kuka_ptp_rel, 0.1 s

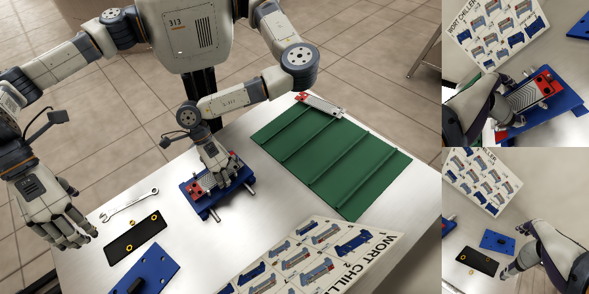R joints 86 61 -67 87 85 -73 3, 624 -349 293, 0 0 -100, 93 37 0, 96, tips 15 -12 123, 21 106 124, 4 106 125, -13 107 122, -28 104 102. L joints 82 5 -102 98 48 -96 118, 505 -53 75, 0 -1 -100, -93 -37 0, 71, tips 14 -4 124, 23 -89 126, 6 -90 125, -10 -40 62, -21 -39 56. Torso joints 745. Base. Camera 875 -59 745, -57 6 -82, 25 96 -10

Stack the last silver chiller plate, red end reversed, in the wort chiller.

L: PTP_REL {A1 0.57, A2 0.14, A3 0.65, A4 0.45, A5 0.58, A6 -0.60, A7 -0.27}
L: GRIP(70.3)
L: SET_thumb({thumb_x 0.9, thumb_y -1.4, thumb_z 0.0})
